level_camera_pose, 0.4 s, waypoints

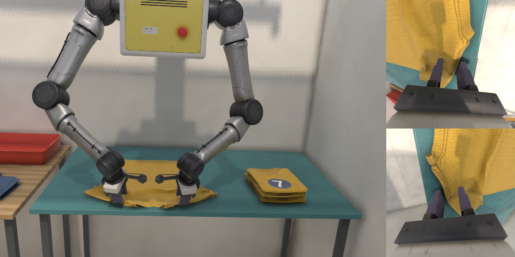R -8 630 1188, -13 91 39, -28 -41 87, 32. L -243 630 1176, 9 91 40, -19 41 -89, 31. Base. Camera 668, 1 29 96, 100 -5 0
R498657547487591539472459587032 L439657544509591540481541411031 B500500500

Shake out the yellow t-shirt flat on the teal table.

R501648545494594534488466593047 L437647541503594534497534406047
